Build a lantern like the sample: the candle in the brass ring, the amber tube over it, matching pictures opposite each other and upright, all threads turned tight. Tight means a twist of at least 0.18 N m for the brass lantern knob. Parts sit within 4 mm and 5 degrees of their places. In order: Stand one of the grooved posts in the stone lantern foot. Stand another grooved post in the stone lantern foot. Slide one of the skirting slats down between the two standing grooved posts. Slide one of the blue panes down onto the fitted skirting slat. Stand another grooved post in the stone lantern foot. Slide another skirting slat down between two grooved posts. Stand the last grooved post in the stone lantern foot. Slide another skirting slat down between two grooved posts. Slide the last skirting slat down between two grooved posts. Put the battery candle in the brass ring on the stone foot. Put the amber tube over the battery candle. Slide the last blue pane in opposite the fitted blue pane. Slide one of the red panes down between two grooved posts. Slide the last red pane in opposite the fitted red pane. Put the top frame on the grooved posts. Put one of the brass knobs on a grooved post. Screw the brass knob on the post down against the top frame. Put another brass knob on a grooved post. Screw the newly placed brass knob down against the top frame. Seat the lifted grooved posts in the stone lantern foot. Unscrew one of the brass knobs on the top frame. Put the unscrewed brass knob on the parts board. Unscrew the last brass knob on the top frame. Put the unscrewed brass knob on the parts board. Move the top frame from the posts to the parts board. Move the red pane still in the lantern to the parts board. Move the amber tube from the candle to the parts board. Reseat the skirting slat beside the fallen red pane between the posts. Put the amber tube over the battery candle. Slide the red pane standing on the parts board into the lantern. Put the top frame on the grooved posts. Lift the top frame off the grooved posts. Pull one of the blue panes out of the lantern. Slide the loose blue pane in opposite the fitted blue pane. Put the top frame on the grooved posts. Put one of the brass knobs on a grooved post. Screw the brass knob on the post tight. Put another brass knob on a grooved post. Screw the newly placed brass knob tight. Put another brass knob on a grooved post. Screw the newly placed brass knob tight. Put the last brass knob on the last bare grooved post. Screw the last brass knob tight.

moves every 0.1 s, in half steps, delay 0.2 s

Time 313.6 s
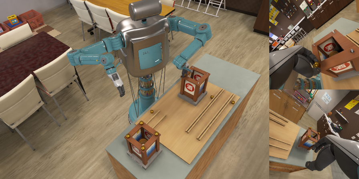C547 R454738470500600500541500409046t515516624i521577625m505577625e380705525 L567763524500600500447500415018t516469624i524436625m507436625e599695550

L500500500500444500500t500501500i500498500m500499500
L502500501500406500500t500501500i500498500m500498500e518514509
L503500499500390500500t500502500i500497500m500497500
L503500499500388500500t500504500i500497500m500496500e538510528
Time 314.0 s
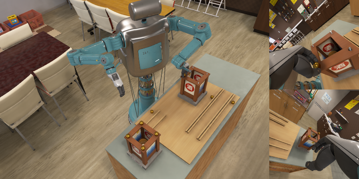C547 R454738470500600500541500409046t515516624i521577625m505577625e380704525 L567763524500600500457500410022t516471624i524434625m507435625e598693550

L502500501500388500500i500498500
L502500501500390500500t500504500i500499500m500497500e553504546
L500500500499390502500i500499500
L502498501500390500500e559496568
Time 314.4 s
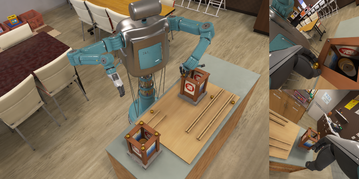C547 R454738470500600500541500409046t515516624i521577625m505577625e380704525 L567763524501600500537500407029t515474624i524431625m507431625e605696555

L501498503500390500500i500499500
Re500500500 L501500503500390500500t500499500e553488583
L499502502499388502500t500494499i499502500m500503499
L500500500499390502500t500497500i500502500m500503500e533472580
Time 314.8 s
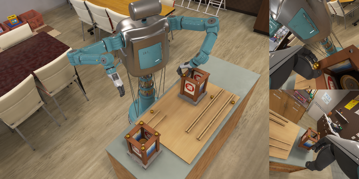C547 R454738470500600500541500409046t515516624i521577625m505577625e380704525 L567763524501600500589499454032t515476624i524430625m507430625e618695569

L499498502500396500500t500496500i500504500m500504500
L499498502500406500500i500504501m500504501
L497498501499442502500t500497500i500504500m500504500
L498498499499484502500t500499500i500501500m500501500
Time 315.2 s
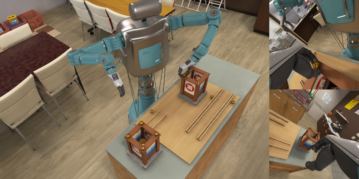C547 R454738470500600500541500409046t515516624i521577625m505577625e380704525 L568763524501600501592499540024t515472624i524433625m507433625e625689585

L501502498500534500500t500492498i500503498m500504498
L501502498500574500500t501486496i499506498m499506497
L501500498500598500500t501484495i499507498m499507497
L499500497500608500500t501486496i499508498e472532424
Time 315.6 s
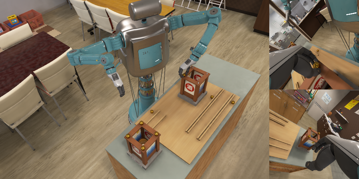C547 R454738470500600500541500409046t515516624i521577625m505577625e380704525 L567763524501600501592499539020t516470624i524435625m507436625e625687588

L498500499500610500500
L498498499500612500500i499509498e450512414
L498500499500612500500
L498500499500612500500e441504425
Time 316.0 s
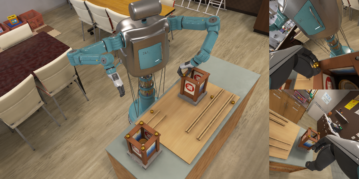C547 R454738470500600500541500409046t515516624i521577625m505577625e380704525 L567763524500600500593500463017t516468623i524435625m506437624e621696574

L500500500501612498500e438496433
L500500500499612497500e440484444
L500500500499612497500e443478454
L500500500499612497500
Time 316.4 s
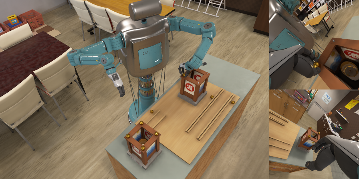C547 R454738470500600500541500409046t515516624i521577625m505577625e380705525 L567763524499600500536500407017t516468624i524435625m506437624e609697558

L500500500498610499500e468486479
L500500500500610500500
L500500500501582498500
L500500500500538500500e493488497
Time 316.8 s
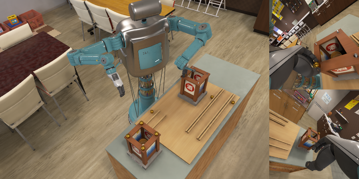C547 R454738470500600500541500409046t515516624i521577625m505577625e380705525 L567763524500600499456499410017t516468624i524435625m506437624e599694551

L500500500500510500500t500486496m501505499
hold
Lt500487496m500504499
L500500500500498500500t500494498i499504499m500502499
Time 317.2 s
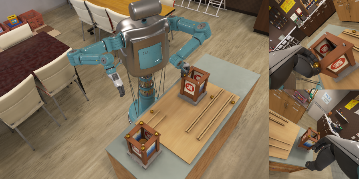C547 R454738470500600500541500409046t515516624i521577625m505577625e380704525 L567763524500600500433500426017t516468624i524435625m506437624e597692550

L500500500500494500500t501500500i500499500m499500500
L500500500499466502500t500501500m500499500
L500500500499426502500t500501500i500498500m500498500
L503500499500398500500t500502500i500498500m500498500e523514513
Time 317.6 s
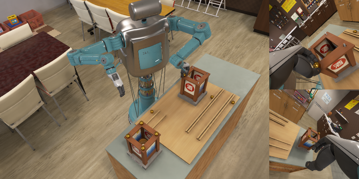C547 R454738470500600500541500409046t515516624i521577625m505577625e380704525 L567763524501600500435500424019t515470624i524435625m506437625e597692550

L503500499500390500500t501503500i500496500m500497500
L502500501500390500500t501505500i500496500m500495500e540512529
L502500501500390500500t500505500
L502500501500388500500e555502552
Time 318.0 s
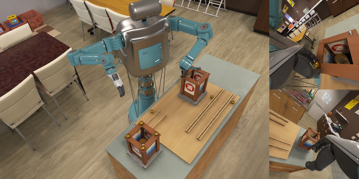C547 R454738470500600500541500409046t515516624i521577625m505577625e380705525 L567763524500600499505499400025t515473624i524431625m506434625e602695552

L502500501500388500500
L501500503500390500500e560496573
L501500503499390502500i500501500e557488580
L502498501499390502500t500498500i499501500
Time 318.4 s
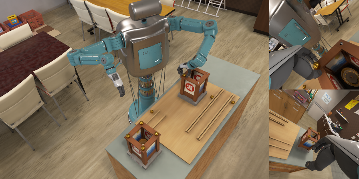C547 R454738470500600500541500409046t515516624i521577625m505577625e380705525 L567763524501600500577499436032t515477624i524429625m506430625e613696563

L499498502500390500500t500492499i499504499m500503499e542480585
L499500502500394500500t500496500i500505500m500504500e528470576
L499500502499398502500t500497500e513454561
L497500501499418502500t500499501i500503501m500503501
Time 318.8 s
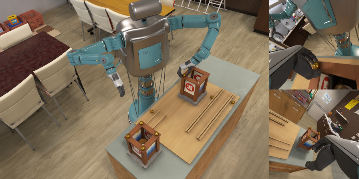C547 R455738470500600500541500409046t515516624i521577625m505577625e380704525 L568763524501600500599499511027t515473624i523432625m506431624e623693580

L498496499499458502500t500498500i500503500m500504500
L498500499500504500500m500501500e507522503
L501502498500552500500t500491497i499505498m500505498e511566483
L503502497500584500500t501485496i499507498m500507498
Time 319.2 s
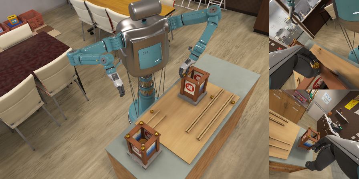C547 R454738470500600500541500409046t515516624i521577625m505577625e380705525 L567763524500600500584500554021t515471624i524436626m506435625e625684589

L501500498502602501500t501485496i499507498m500507497
L498500499500608500500i499507498m500507497e469528421
L498500499500612500500i499508498m500508497
L499498497500612500500t500487496e446508412
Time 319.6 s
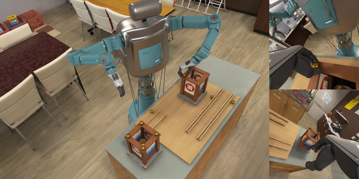C547 R455738470500600500541500409046t515516624i521577625m505577625e380705525 L568763524501600500600499495017t516468624i524438625m506436625e625696581

L499500497500612500500i499507498m500507498
L496500499501612498500t499489497i499506498e437494426
L496500499501612498500t499490497i499505498m499506498e437484437
L499500497499612497500t499492498i499504499m499505498
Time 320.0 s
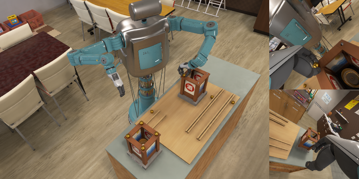C547 R454738470500600500541500409046t515516624i521577625m505577625e380705525 L567763524499600500564500423017t516469624i524438625m507436625e615699564

L500500500499612497500t499493498m500504498e450486459
L499500502499612497500
L500500500499612497500i499504499e466480478
L498500499500604500500t499495499i500503499m500503499
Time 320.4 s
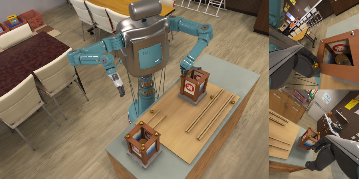C547 R454738470500600500541500409046t515516624i521577625m505577625e380705525 L567763524500600500488500401018t516469624i524438625m506436625e603697553

L500500500500564500500t500498500i500501500m500501500
L500500500500514500500t500501500i500499500m500499500
L501500498500454500500t500501500i500498500m500499500e504504501
L501500498500410500500t500502500i500498500m500498500
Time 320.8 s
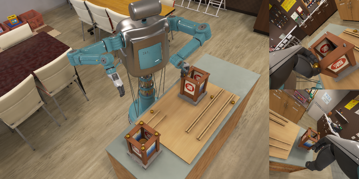C547 R454738470500600500541500409046t515516624i521577625m505577625e380704525 L567763524500600500435499424019t516470624i524438625m507436625e598694550

L502500501500392500500t500502500i500497500m500498500e526512517
L502500501500390500500t500505500i500494500m500495500
L502500501500388500500i500494500e544512535
L502500501500388500500t499504500
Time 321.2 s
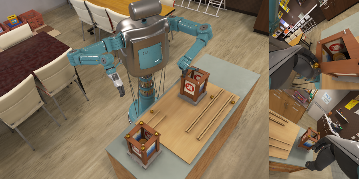C547 R454738470500600500541500409046t515516624i521577625m505577625e380704525 L567763524500600499492499400024t516473624i524435625m507433625e601696552

L502500501500390500500e554500554
L502500501502390501500
L500498500500390500500e558494577
L499500502499390502500t500498500i500502500m500502500e555490584
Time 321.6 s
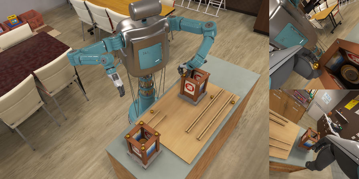C547 R454738470500600500541500409046t515516624i521577625m505577625e380705525 L567763524501600500568499426033t515477624i524429625m507429625e611698561

L501500503499390502500t500495500
L501500503500390500500t500498500m500502500e537478586
L499500502500396500500t500496500i500505500m500505500
L498498499500404500500t500496500m500505500e509452553
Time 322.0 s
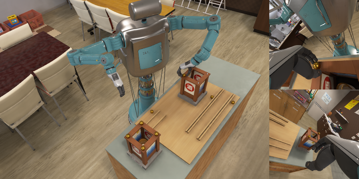C547 R454738470500600500541500409046t515516624i521577625m505577625e380704525 L568764524501600501600499499029t515474624i524431625m507431625e623696578

L498498499499432502500i500505500m500505500
Li499501499m500501499
L500500500500522500500t500493498i499503499m500502498e508536497
L501500498500568500500t501486495i499505498m499505497
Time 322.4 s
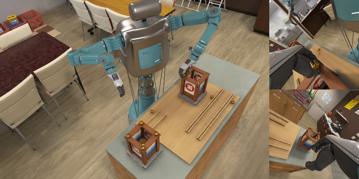C547 R454738470500600500541500409046t515516624i521577625m505577625e380705525 L567763524500600500584500554021t515471624i524435626m507436625e626687589

L503502499500594500500t501490497i499504499m500504499
L498500499500606500500t501491497i499506498m500504499
L498500499500612500500t500490497i499507498m500505498
L498500499500612500500t500489497e453514413
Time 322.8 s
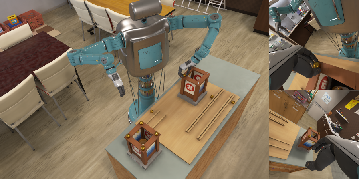C547 R455738470500600500541500409046t515516624i521577625m505577625e380704525 L568763524501600500599499517018t516468623i524435625m506436624e626696584

L498500499500612500500t500487496i499508498m500506498
L498500499501612498500e438500418
L500500500501612498500e437484430
L500500500499612497500
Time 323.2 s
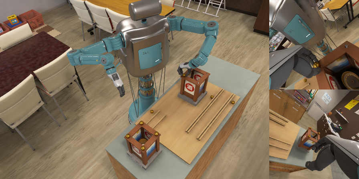C547 R455738470500600500541500409046t515516624i521577625m505577625e380705525 L567763524500600500573500432018t516469623i524436625m506437624e617701567

L500500500499612497500e447488454
L500500500499612497500
L500500500500612500500e465482475
L498500499500610500500e466460482
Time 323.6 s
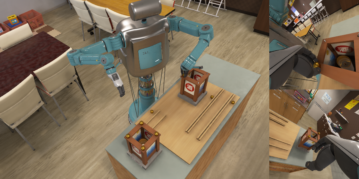C547 R454738470500600500541500409046t515516624i521577625m505577625e380704525 L567763524500600500500500400018t516469623i524436625m506437624e604699554

L500500500500590500500
L500498500500548500500e489476496
Lt499487496i499508498
hold
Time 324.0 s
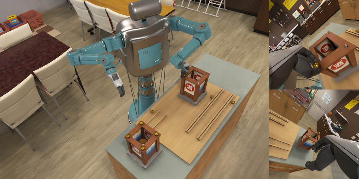C547 R454738470500600500541500409046t515516624i521577625m505577625e380704525 L567763524500600500435500424018t516469623i524436625m506437624e598693550

L500500500
Lt499493498i499504499m500503499
L500500500500496500500t500499500i499500500m500501500
L500500500500476500500t500501500i500499500m500499500
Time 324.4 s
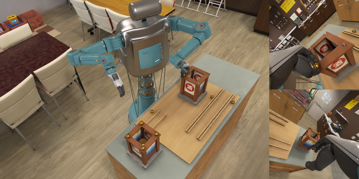C547 R454738470500600500541500409046t515516624i521577625m505577625e380704525 L567763524500600500434500425018t516469623i524436625m506437624e597692550

L500500500500434500500t500501500i500498500m500498500
L503500499500402500500t501502500i500498500m500498500e520516510
L503500499500390500500t501502500i500497500m500497500
L502500501500390500500t501503500i500497500m500497500e538508528
